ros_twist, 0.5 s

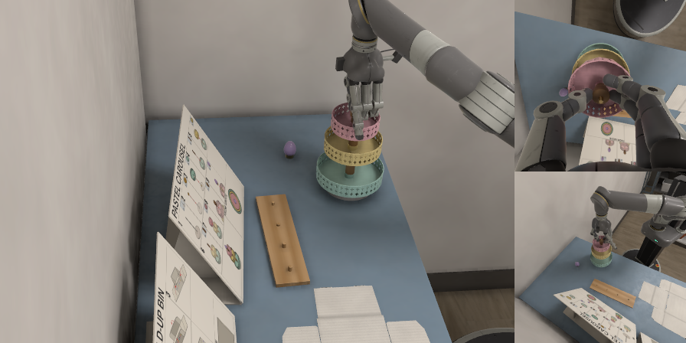R 625 -75 246, 0 0 -100, -55 84 0, 26, tips 0 -24 176, 30 13 175, 0 25 178, -30 107 171. Base. Camera 337 1482 1245, 26 -75 -61, -94 -34 1

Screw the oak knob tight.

twist: {linear: {x: 0.001, y: 0.000, z: -0.001}, angular: {x: 0.00, y: 0.00, z: 0.08}}
gripper: {position: 0.031}
thumb: {thumb_x: 0.000, thumb_y: -0.031, thumb_z: 0.008}
index: {index_x: 0.000, index_y: 0.006, index_z: 0.000}
middle: {middle_x: 0.000, middle_y: 0.035, middle_z: 0.008}
ring: {ring_x: 0.000, ring_y: 0.000, ring_z: 0.000}
cmd_vel: {linear: {x: 0.000, y: 0.000}, angular: {z: 0.000}}
